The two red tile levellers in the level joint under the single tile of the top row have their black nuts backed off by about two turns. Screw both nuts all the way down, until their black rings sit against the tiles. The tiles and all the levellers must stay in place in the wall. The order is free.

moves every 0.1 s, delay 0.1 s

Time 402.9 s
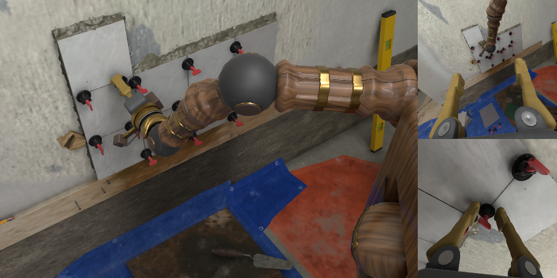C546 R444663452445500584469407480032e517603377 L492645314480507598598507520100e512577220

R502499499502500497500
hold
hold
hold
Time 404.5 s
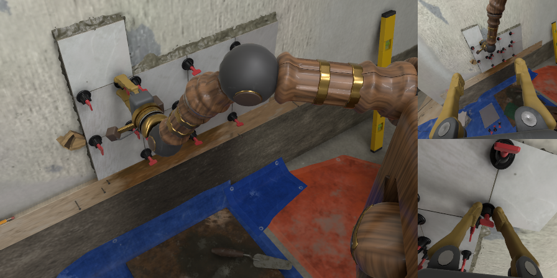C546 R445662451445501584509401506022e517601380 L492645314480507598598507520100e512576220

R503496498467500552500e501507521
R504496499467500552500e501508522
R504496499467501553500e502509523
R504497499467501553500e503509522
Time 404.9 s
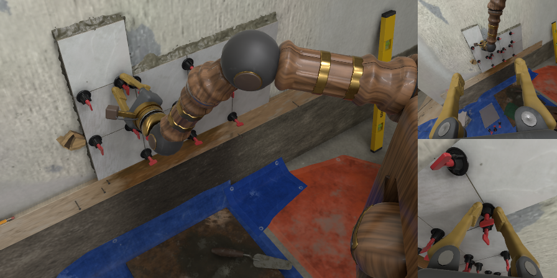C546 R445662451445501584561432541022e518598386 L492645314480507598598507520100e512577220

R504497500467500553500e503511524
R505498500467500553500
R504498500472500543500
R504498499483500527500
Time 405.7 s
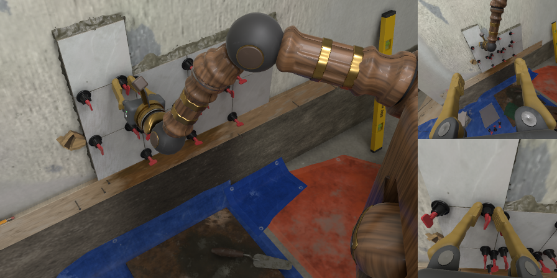C546 R446661452445500584582518554022e520597396 L492645314480507598598507520100e512577220

R502498499500500500510
hold
hold
hold
R502500500506500490500
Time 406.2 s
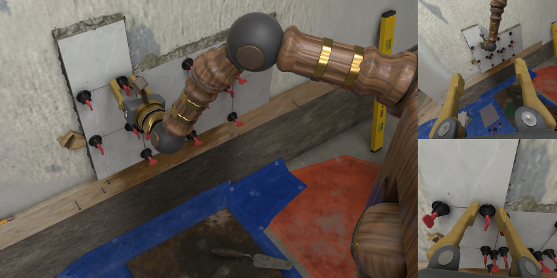C546 R446661452445500584582518554032e520597396 L492645314480507598598507520100e512577220

R502500500516500474500
R501501500526500460500e494516484
R501500499531500452500
R500501499533500449500e494519484
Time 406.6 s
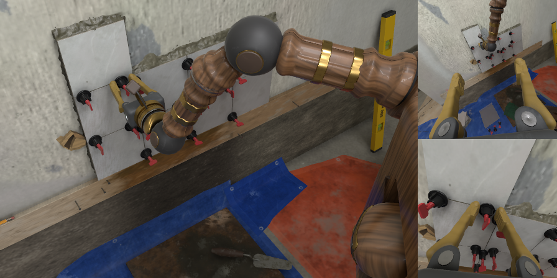C546 R446661452445501584583490555032e520597393 L492645314480507598598507520100e512577220

R500500499533500449500
R500500500533500448500
R501500500533500448500
R501500500533500448500e496519487
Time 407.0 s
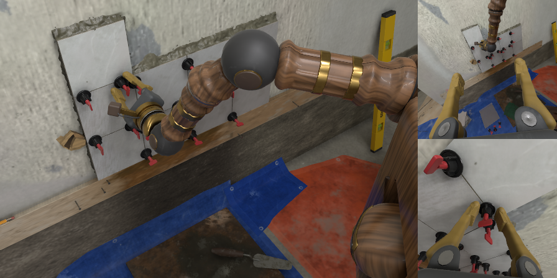C546 R445662452445500584557427538032e518599386 L492645314480507598598507520100e513577220

R501501500533500449500
R500501500533500449500
R501501500533500449500e497521494
R501500499527500457500
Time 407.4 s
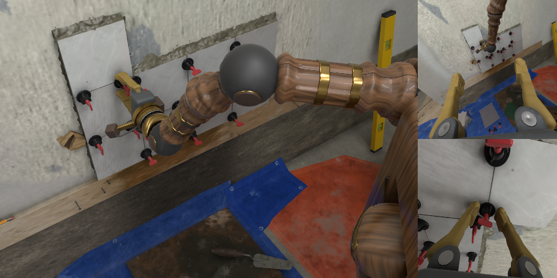C546 R445663452445500584502400501032e517602380 L492645314480507598598507520100e512577220

R501499499516500474500
hold
hold
hold
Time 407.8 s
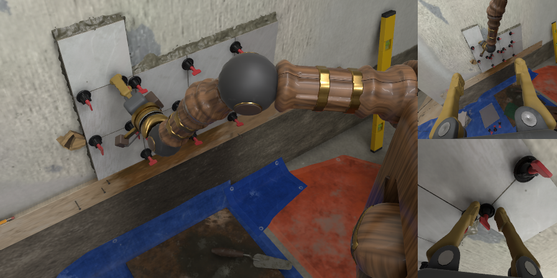C546 R444663452445500584466409478032e517603378 L492645314480507598598507520100e512577220

R502499500500500500500
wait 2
R503499500502500498500
R502500499503500495497
R502500499
hold
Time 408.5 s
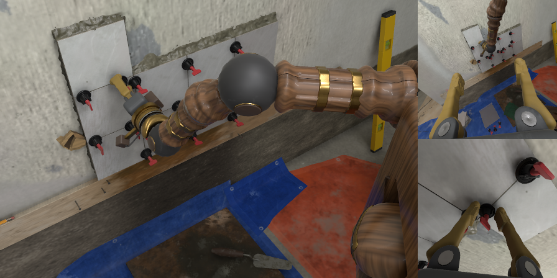C546 R444663452445500584463410476029e517603377 L492645314480507598598507520100e512577220

hold
hold
R502499499500500500481
hold
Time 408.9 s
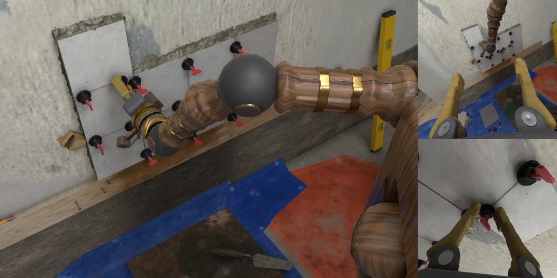C546 R444663452445501584461411475026e517604377 L492645314480507598598507520100e512577220

hold
hold
R503498499
R504497497
R504497496495500508500
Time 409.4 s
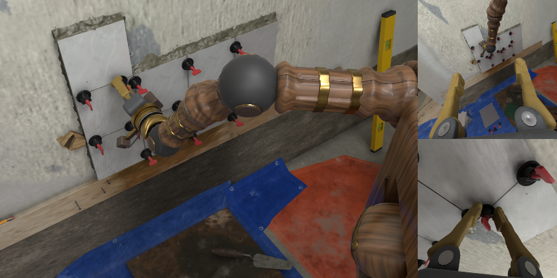C546 R444663452445501584461411475023e517603377 L492645314480507598598507520100e512577220

R503496496486500522500
R503496496478500536500
R503496496473500543500
R503496497472501545500e501505518
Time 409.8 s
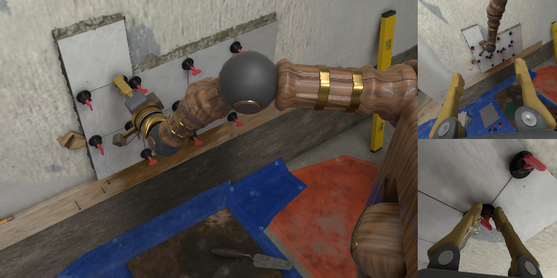C546 R445663452445501584479403487023e517602378 L492645314480507598598507520100e512577220

R503495497471500546500e500506520
R503495498471500546500e501505521
R504496498471500547500e501507519
R504496499471500546500e501508520
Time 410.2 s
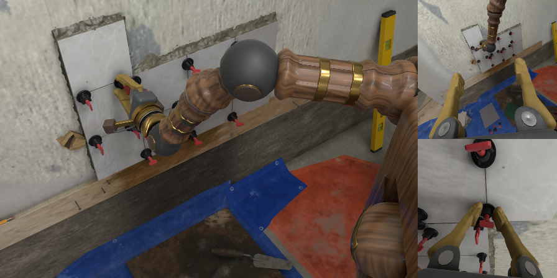C546 R445662451445500584531407521022e518600383 L492645314480507598598507520100e512577220

R504496499471501546500e502508520
R504496500470500546500
R504497500471500547500
R505497501471500546500
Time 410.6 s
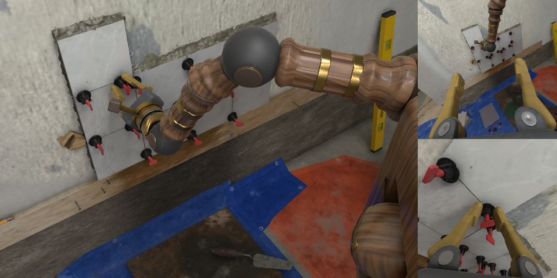C546 R445662451445501584571448547021e519598389 L492645314480507598598507520100e512577220

R504498502471501546500
R504498502476501537500e502512519
R503499501485500523500
R502500500494500510500
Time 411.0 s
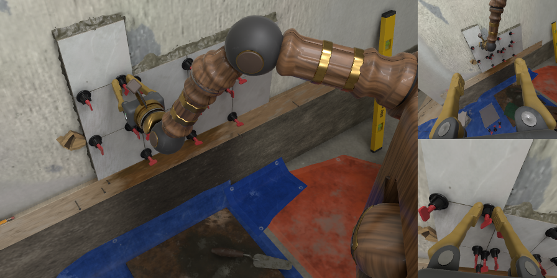C546 R446661452445500584584508554019e520597394 L492645314480507598598507520100e512577220

R502500500
hold
hold
R502499500500500500513
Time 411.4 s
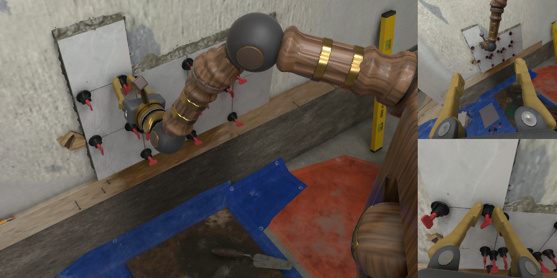C546 R446661452445500584582518554019e520597396 L492645314480507598598507520100e512577220

hold
R502499500
hold
R502499500506500490500
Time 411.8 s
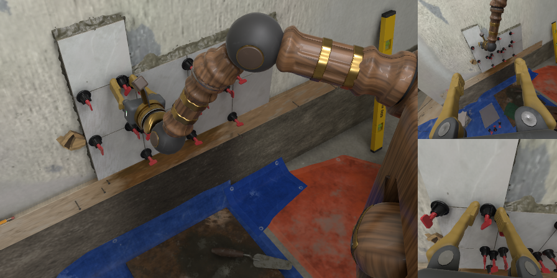C546 R446661452445500584582518554032e520597396 L492645314480507598598507520100e512577220

R501500500518500471500
R501500500529500454500
R501501500535500445500e493518481
R501501500537500442500
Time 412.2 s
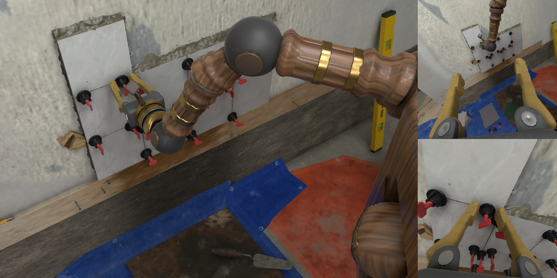C546 R446661452445500584583486554032e519597392 L492645314480507598598507520100e512577220

R501501501537500442500
R501501500537500442500
R501501500537500442500e495522486
R501500500531500452500
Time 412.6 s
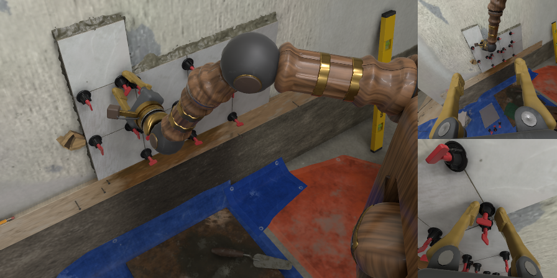C546 R446662453445500584549419532032e518600385 L492645314480507598598507520100e512577220

R501499500519500470500
R502499500
R502499500502500496500
hold
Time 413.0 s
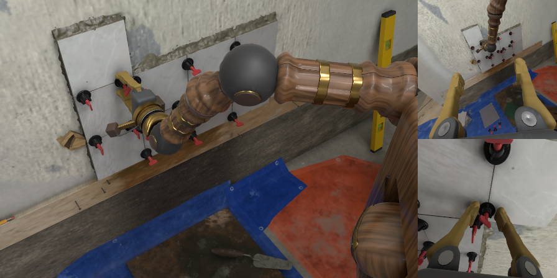C546 R445662453445500584509401506032e517601381 L492645314480507598598507520100e512577220

hold
R502498500493500511500
R502497499486500522500
R502496499481500530500
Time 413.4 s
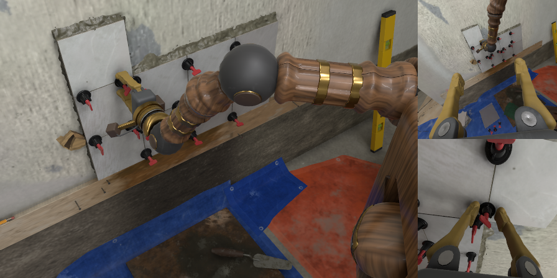C546 R445663453445500584511401507032e517601381 L492645314480507598598507520100e512577220

R502496499479500533500e501507517
R501496500479500533500e501508518
R501496501479501533500e502508518
R501496500479500533500e500511516
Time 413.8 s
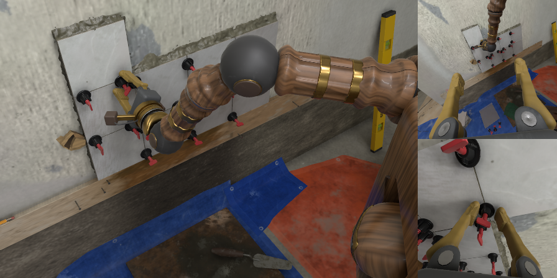C546 R445662453445500584545416530032e518599385 L492645314480507598598507520100e512577220

R501496499480500532500e501510515
R502496500483500527500
R502497500488500519500
R502498500493500511500
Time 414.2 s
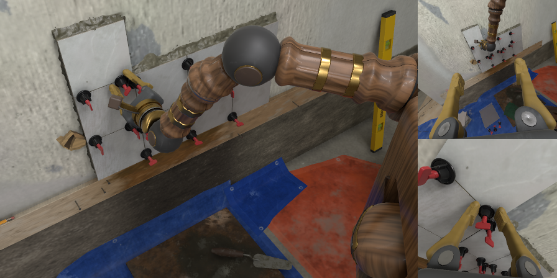C546 R445661453445500584571447546032e519598389 L492645314480507598598507520100e512577220

hold
hold
hold
hold
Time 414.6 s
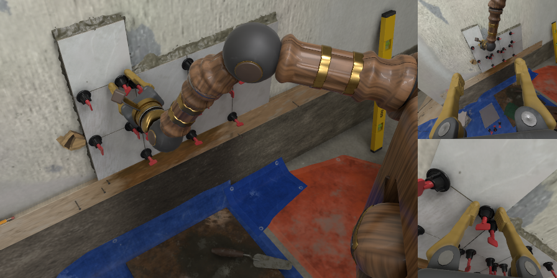C546 R445661453445500584575457550032e519598390 L492645314480507598598507520100e512577220

hold
R502499499500500500478
hold
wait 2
R502499499501500499500
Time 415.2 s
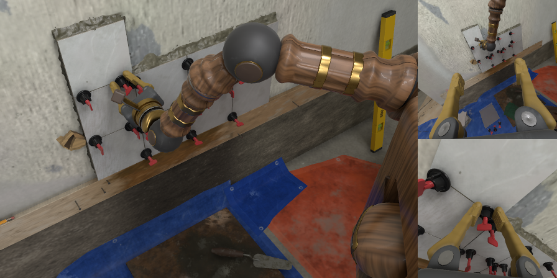C546 R445661453445500584575457550023e519598390 L492645314480507598598507520100e512577220

R501499499504500494500
R500500499508500488500
R500500499510500484500
R500500499511500482500
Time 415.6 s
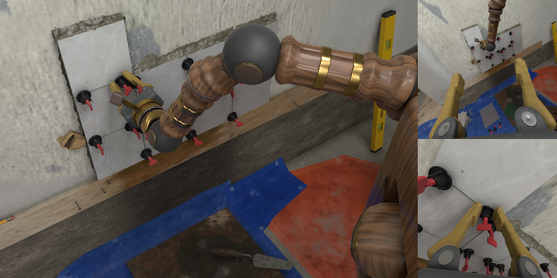C546 R445661453445500584573450548023e519598389 L492645314480507598598507520100e512577220

R500500498512500481500
R501500498512500481500
R501500498512500482500
R501500499512500482500
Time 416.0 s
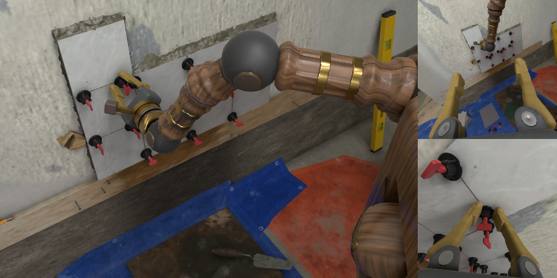C546 R444661452445500584559430539023e518599386 L492645314480507598598507520100e512577220

R501501499512500482500e499516501
R501501499511500482500
R502500499507500488500
hold
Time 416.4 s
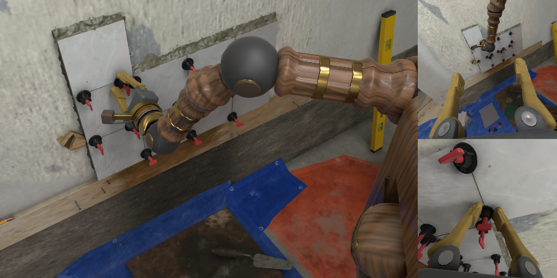C546 R444662452445500584542414528023e518600384 L492645314480507598598507520100e512577220

R502499499501500498500
hold
hold
hold
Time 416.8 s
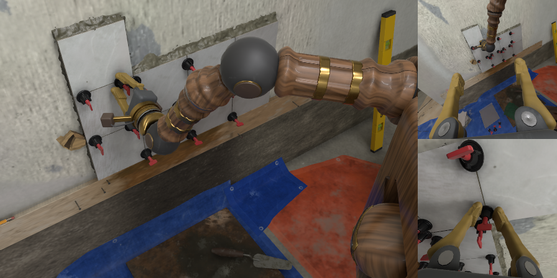C546 R444662452445500584537411525023e518600384 L492645314480507598598507520100e513577220

hold
R502499500500500500510
R502499500500500500509
hold
hold
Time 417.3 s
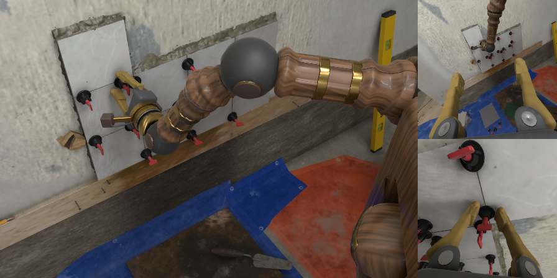C546 R443662452445500584537411525032e518600384 L492645314480507598598507520100e513577220

hold
hold
R502499499500500500478
hold
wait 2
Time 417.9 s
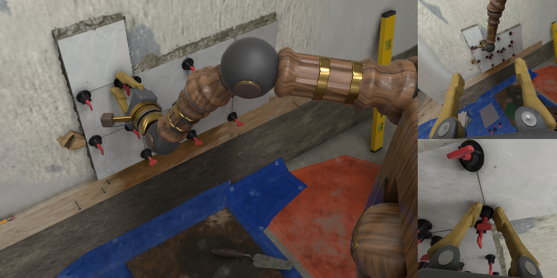C546 R443662452445500584537411525023e518600384 L492645314480507598598507520100e513577220

R503498498
R504497496
R504497496497500505500
R504496496492500514500
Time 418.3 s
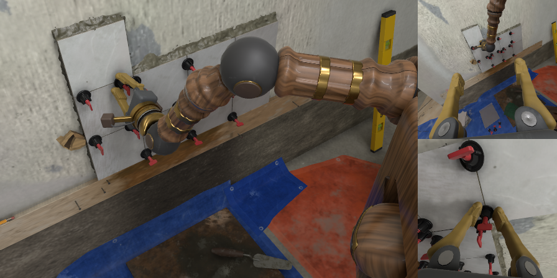C546 R444661452445500584537411525023e518600384 L492645314480507598598507520100e513577220

R504497497487500521500
R504496498484500525500
R504496498483500527500
R504497498483500527500
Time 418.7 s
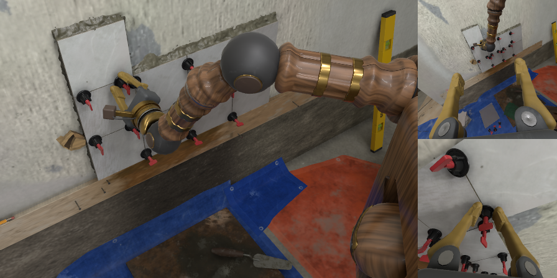C546 R444661452445501584556426537023e518599385 L492645314480507598598507520100e513577220

R504497498483500527500e501509516
R505497499483500527500e501509516
R505497499483500528500
R505497499483500528500
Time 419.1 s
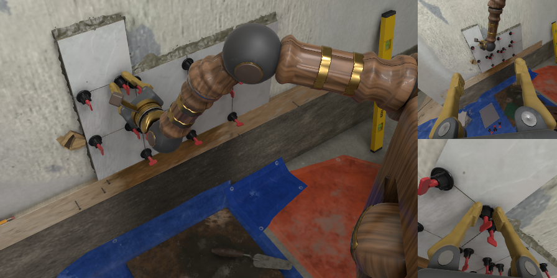C546 R445660452445500583575456550022e519597389 L492645314480507598598507520100e512577220

R505498499483501527500
R505498499482500527500
R505498499485500522500
R504498499491500514500
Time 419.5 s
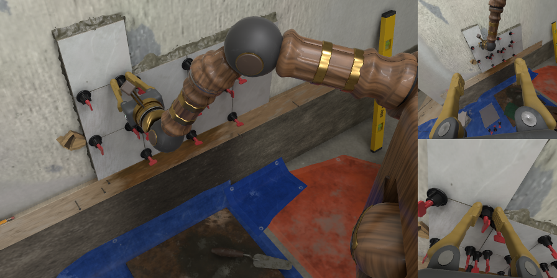C546 R445660452445500584583492555022e520596392 L492645314480507598598507520100e512577220

hold
hold
hold
R503498498500500501510
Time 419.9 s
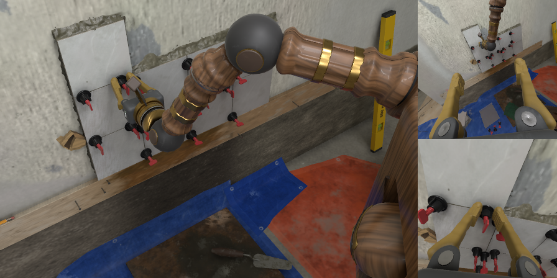C546 R446660452445501584584502555022e520596394 L492645314480507598598507520100e512577220

hold
hold
hold
R502499500501500498500
R502500500506500490500
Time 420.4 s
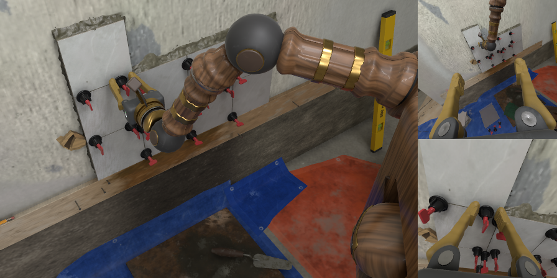C546 R446660452445500584584502555032e520596394 L492645314480507598598507520100e512577220

R501500500512500481500e496516496
R500501499517500474500
R500501499518500472500
R501501499519500471500
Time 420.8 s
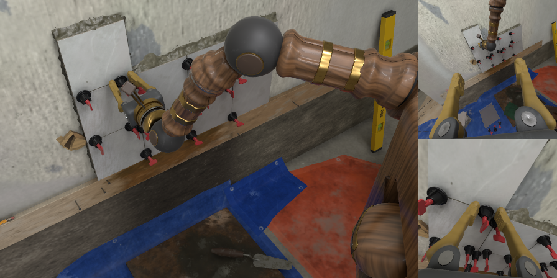C546 R446660452445500584582481554032e519596392 L492645314480507598598507520100e512577220

R501501499519500471500
R501501499519500471500e496518494
R500501500518500471500
R501501500518500471500
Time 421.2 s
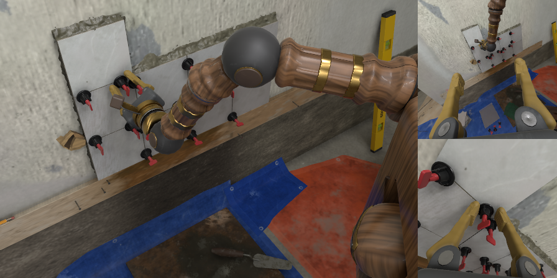C546 R445661452445500583569443545032e518598387 L492645314480507598598507520100e512577220

R501501500519500470500
R501501499519500470500
R500501499519500470500
R501501499519500471500
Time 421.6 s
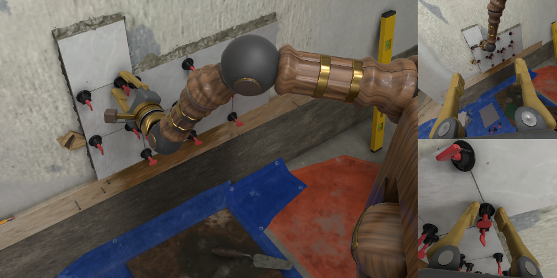C546 R445662452445500583543415529032e518600384 L492645314480507598598507520100e512577220

R501501499519500471500e498518498
R501501499518500471500
R500501499518500471500
R500501499518500471500
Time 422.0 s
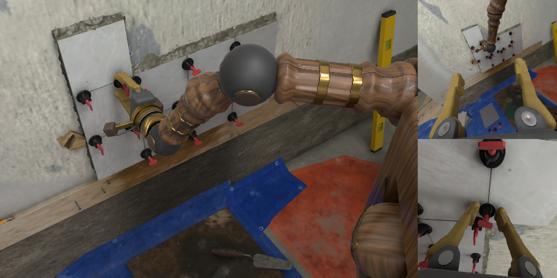C546 R444663452445500584511401508032e517602381 L492645314480507598598507520100e512577220

R501501500519500471500
R501501500519500471500
R501501499518500472500
R501501499512500480500
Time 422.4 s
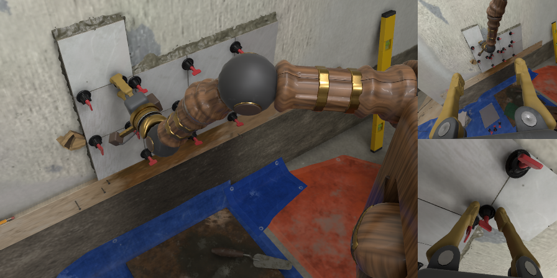C546 R444663452445500584477404485032e517604378 L492645314480507598598507520100e512577220

R502499499
R502498500502500497500
hold
hold
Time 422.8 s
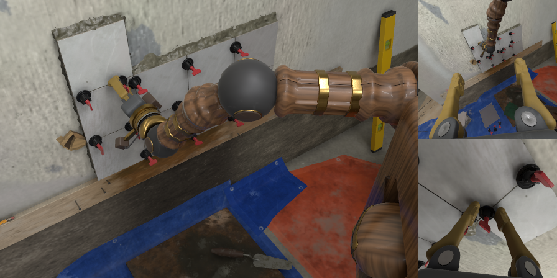C546 R443664452445501584461412475032e517605376 L492645314480507598598507520100e512577220

hold
R503499499500500500478
hold
hold
hold
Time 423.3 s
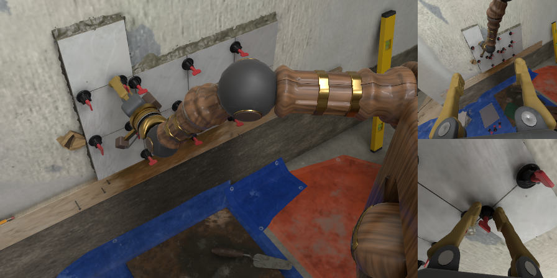C546 R443664452445501584460412475024e517605376 L492645314480507598598507520100e512577220

R502498498
R503497496
R503496495497500505500e499508509
R503496496492500514500
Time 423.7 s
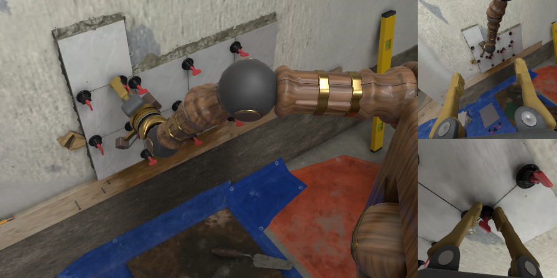C546 R443664452445501584460412475023e517605376 L492645314480507598598507520100e512577220

R502496497487500521500
R502496497484500525500
R502495497483500527500
R503495497483500527500
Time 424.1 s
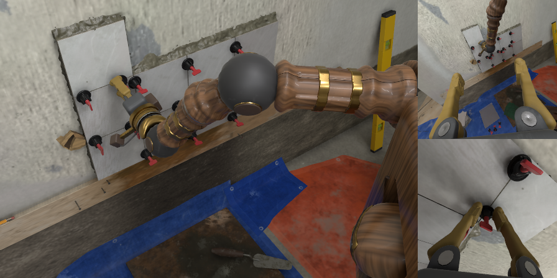C546 R443663451445501584478403487022e517603378 L492645314480507598598507520100e512577220

R503495497483500527500
R503495497483500527500
R503495498483501527500
R503495498483501528500e500508515
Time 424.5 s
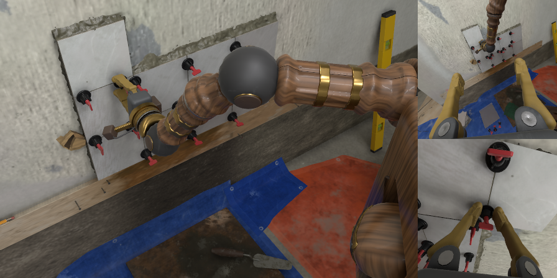C546 R443662451445501584509401507022e517601380 L492645314480507598598507520100e512577220

R503495498483501528500
R503495498484500528500
R504495499484500527500
R504495499483500527500
